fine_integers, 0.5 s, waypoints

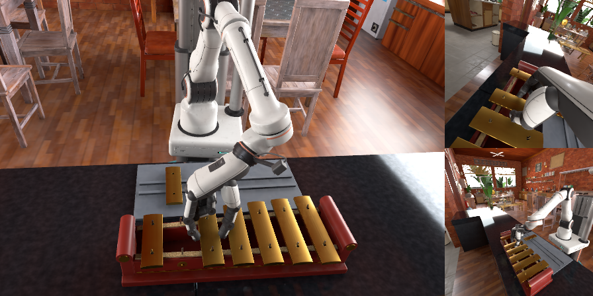R 695 47 89, 31 3 -95, 13 -99 1, 23, tips 21 37 176, 21 98 178, 9 64 89, -15 61 79, -32 59 72. Base. Camera 1158 18 711, -78 7 -62, 2 100 8
69494,4713,8851,-30835,-2028,-4889,2307,2083,3651,17618,2128,9766,17820,931,6411,8914,-1473,6092,7922,-3159,5926,7193,0,0,0

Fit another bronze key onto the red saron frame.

68567,4345,12530,-30858,-2031,-4870,2727,2087,3387,17629,2081,9972,17835,932,6363,9060,-1426,6069,7970,-3128,5874,7286,9,5,0
